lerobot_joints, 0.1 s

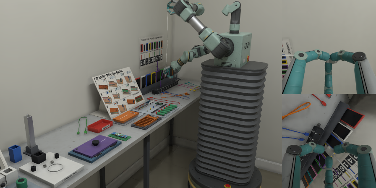R joints 73 16 -92 119 67 -123 138, 531 -2 188, 75 3 -66, 66 3 75, 24, tips 0 -20 133, 17 10 133, -17 10 133. L joints 132 4 -90 101 88 -134 -7, 548 -26 705, 98 17 6, -14 48 87, 9, tips 0 11 133, 10 -1 132, -13 -9 133. Torso joints 387. Base. Camera -462 1926 679, 52 -81 -29, -84 -54 0
{"right_j1.pos": 72.9, "right_j2.pos": 15.7, "right_j3.pos": -91.7, "right_j4.pos": 118.6, "right_j5.pos": 66.9, "right_j6.pos": -123.3, "right_j7.pos": 138.0, "right_grip.pos": 17, "right_thumb_x.pos": 0.0, "right_thumb_y.pos": -20.2, "right_thumb_z.pos": 132.7, "right_index_x.pos": 17.5, "right_index_y.pos": 10.2, "right_index_z.pos": 132.6, "right_middle_x.pos": -16.9, "right_middle_y.pos": 9.8, "right_middle_z.pos": 132.7, "left_j1.pos": 131.9, "left_j2.pos": 4.1, "left_j3.pos": -90.2, "left_j4.pos": 101.4, "left_j5.pos": 88.3, "left_j6.pos": -133.6, "left_j7.pos": -6.8, "left_grip.pos": 6, "left_thumb_x.pos": 0.0, "left_thumb_y.pos": 11.3, "left_thumb_z.pos": 132.7, "left_index_x.pos": 10.0, "left_index_y.pos": -1.3, "left_index_z.pos": 131.6, "left_middle_x.pos": -12.5, "left_middle_y.pos": -9.0, "left_middle_z.pos": 133.3, "t1.pos": 387.2, "forward.pos": 0.0, "left.pos": 0.0, "turn_left.pos": 0.0}

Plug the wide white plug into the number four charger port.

{"right_j1.pos": 72.9, "right_j2.pos": 15.7, "right_j3.pos": -91.7, "right_j4.pos": 118.6, "right_j5.pos": 66.9, "right_j6.pos": -123.2, "right_j7.pos": 138.0, "right_grip.pos": 11, "right_thumb_x.pos": 0.0, "right_thumb_y.pos": -18.2, "right_thumb_z.pos": 132.7, "right_index_x.pos": 16.5, "right_index_y.pos": 9.2, "right_index_z.pos": 132.6, "right_middle_x.pos": -15.9, "right_middle_y.pos": 9.8, "right_middle_z.pos": 132.7, "left_j1.pos": 131.9, "left_j2.pos": 4.1, "left_j3.pos": -90.2, "left_j4.pos": 101.4, "left_j5.pos": 88.3, "left_j6.pos": -133.6, "left_j7.pos": -6.9, "left_grip.pos": 0, "left_thumb_x.pos": 0.0, "left_thumb_y.pos": 4.2, "left_thumb_z.pos": 127.6, "left_index_x.pos": -0.5, "left_index_y.pos": 0.2, "left_index_z.pos": 125.1, "left_middle_x.pos": 0.2, "left_middle_y.pos": 0.5, "left_middle_z.pos": 124.6, "t1.pos": 387.2, "forward.pos": 0.0, "left.pos": 0.0, "turn_left.pos": 0.0}
